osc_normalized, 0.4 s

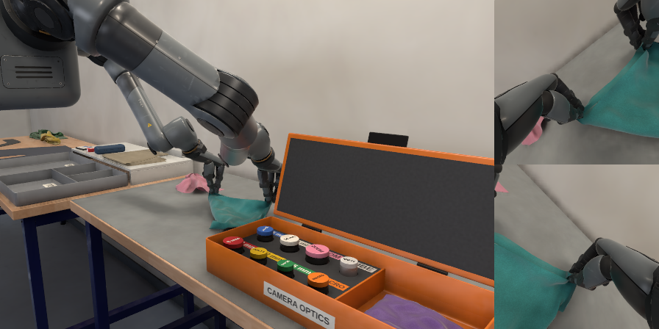R 641 -130 62, 5 1 -100, 98 20 5, 0, tips 16 39 124, 24 50 125, 6 46 124, -14 42 56. L 581 56 62, 4 -1 -100, -100 -7 -4, 0, tips 16 -40 124, 24 -48 124, 6 -52 126, -14 -43 56. Camera -159 -885 397, 67 71 -21, 73 -68 0

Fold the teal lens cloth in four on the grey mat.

[-0.068, 0.057, 0.161, -0.001, 0.001, -0.041, 1.00, 0.000, 0.000, 0.000, 0.000, 0.000, 0.000, 0.000, 0.000, 0.000, 0.000, 0.000, 0.000, 0.042, 0.074, 0.152, 0.014, -0.024, -0.073, 1.00, 0.000, 0.000, 0.000, 0.000, 0.000, 0.000, 0.000, 0.000, 0.000, 0.000, 0.000, 0.000]
